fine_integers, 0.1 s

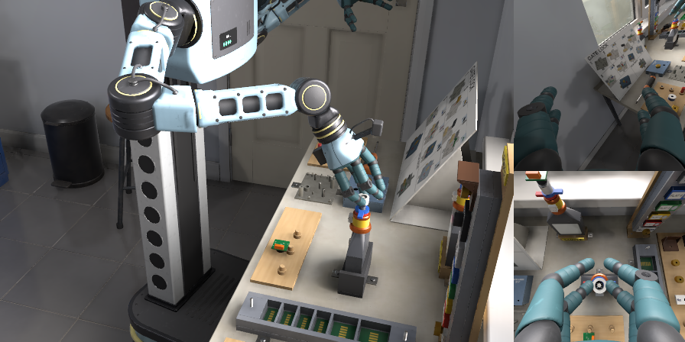R 570 -270 213, 56 11 -82, 20 -98 0, 12, tips 19 -14 131, 19 14 131, -19 16 132, -19 -15 131. L 286 498 323, 84 -40 -36, -52 -78 -35, 112, tips 19 66 131, 19 -66 131, -19 -66 131, -19 66 131. Base. Camera 854 -1223 834, -42 75 -51, 88 48 0
57010,-27008,21342,-29271,-2890,-9117,1152,1878,-1401,13068,1857,1371,13131,-1857,1558,13160,-1857,-1528,13142,28632,49800,32323,23432,-10363,17618,11170,1859,6612,13103,1857,-6615,13100,-1857,-6615,13100,-1857,6616,13100,0,0,0

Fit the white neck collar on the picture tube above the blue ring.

56991,-27040,20288,-29262,-2895,-9127,1176,1879,-1407,13066,1857,1360,13135,-1857,-487,12261,-1857,472,12341,28628,49789,32330,23426,-10370,17635,11170,1859,6612,13103,1857,-6616,13100,-1857,-6616,13100,-1857,6616,13100,-6,-25,-1
